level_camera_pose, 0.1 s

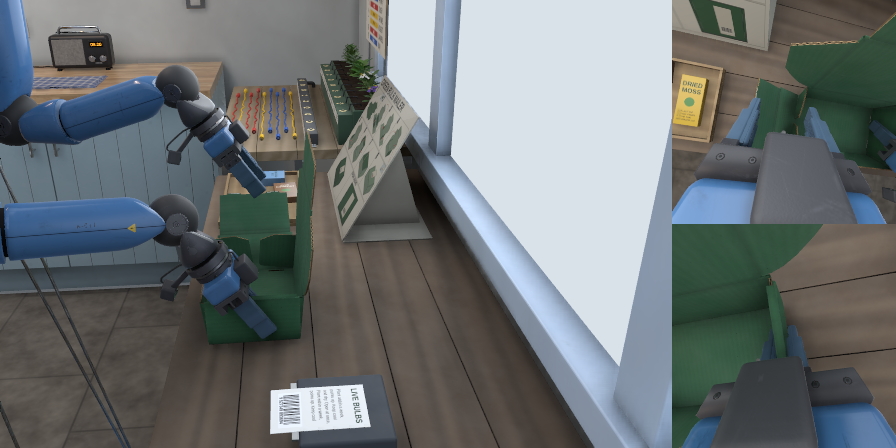R -116 557 859, 55 83 6, 11 0 -99, 13. L -153 422 1138, 57 82 5, 10 -1 -100, 65. Base. Camera 1447, 0 41 91, 100 1 0
R471639465555583506511500401013 L462606535557582505510499400065 B500500500

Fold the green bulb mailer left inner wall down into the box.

R471641464557582506511500401004 L460607550557582506510500401065
